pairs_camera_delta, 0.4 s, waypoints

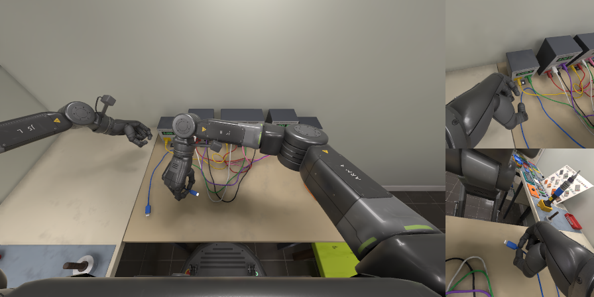R -116 143 523, 10 69 72, -47 67 -57, 0, tips 18 37 106, 19 52 107, 7 43 71, -10 40 63, -21 40 57. L -284 -23 616, 60 69 41, -3 53 -85, 8, tips 18 -30 107, 18 -64 108, 7 -43 74, -10 -40 66, -21 -39 59. Base. Head 0 50. Camera 1384, 0 -61 -79

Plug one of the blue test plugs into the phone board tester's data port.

R: position x=+39 y=-14 z=-5 rotation rx=+0.1 ry=-10.8 rz=-14.4 thumb thumb_x=+0 thumb_y=+3 thumb_z=-2 index index_x=+1 index_y=-3 index_z=-2 middle middle_x=+0 middle_y=+0 middle_z=+0 ring ring_x=+0 ring_y=+0 ring_z=+0 little little_x=+0 little_y=+0 little_z=+0 | L: position x=+0 y=+0 z=+0 thumb thumb_x=+0 thumb_y=+1 thumb_z=+0 index index_x=-1 index_y=-1 index_z=+0 middle middle_x=+0 middle_y=+0 middle_z=-1 ring ring_x=+0 ring_y=+0 ring_z=+0 little little_x=+0 little_y=+0 little_z=+0
